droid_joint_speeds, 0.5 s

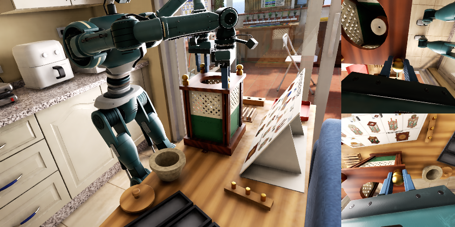R joints 97 13 -95 57 -82 91 -144, 583 -86 283, -1 0 -100, 14 -99 0, 26. L joints 129 17 -130 104 -55 61 142, 425 75 283, -1 0 -100, -98 19 1, 30. Torso joints 440. Base. Camera 826 -792 536, -52 74 -43, 85 52 -12

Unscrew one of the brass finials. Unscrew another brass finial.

[0.04, 0.00, -0.08, 0.00, 0.07, -0.04, -0.11, 0.63, 0.01, 0.00, -0.01, 0.01, 0.00, -0.02, 0.10, 0.69, -0.001, 0.000, 0.000, 0.000]
